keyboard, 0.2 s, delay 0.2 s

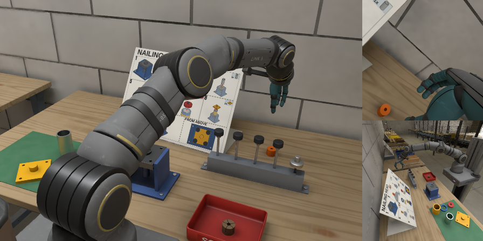R 279 416 874, 0 100 0, 55 0 84, 42, tips 12 12 104, 20 67 105, 6 66 105. Base. Camera 605, 0 47 88, 100 0 0

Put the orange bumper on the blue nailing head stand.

> r1 s1 B 3 -1 0.0
